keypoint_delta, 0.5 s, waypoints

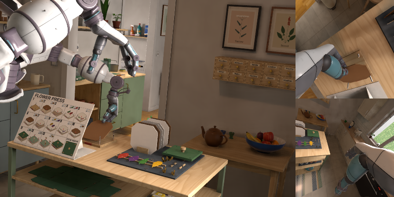R -111 155 1305, 1 100 -1, 94 -1 33, 119, tips 21 -14 152, 30 130 154, 6 130 155. L -212 577 2227, -41 60 -69, -15 -79 -60, 0, tips 21 -49 152, 25 -68 155, 9 -55 79. Base. Camera 687, 2 18 98, 100 -8 0

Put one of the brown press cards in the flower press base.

R500500500t500500500i500500500m500500500 L497510493500499500500499501t501492497i501508497m500500500 B500500500
